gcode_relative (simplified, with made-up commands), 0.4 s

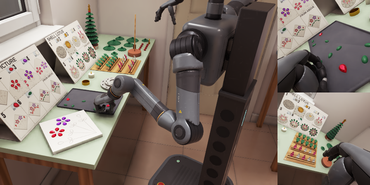R 418 -299 1096, 0 1 -100, 100 0 0, 96, tips 17 -13 122, 29 106 123, 6 107 125, -18 107 121. L 416 281 762, 4 -8 -100, -93 -37 -1, 0, tips 17 -33 107, 25 -55 109, 6 -44 70, -13 -41 62. Camera -252 1021 1455, 46 -73 -50, -83 -55 3

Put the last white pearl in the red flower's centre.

T2 G91 G1 X1.7 Y5.1 Z11.1 A0.0 B0.0 C-1.0 S0.0
T2 M100 (thumb) -0.1 -1.8 -0.7
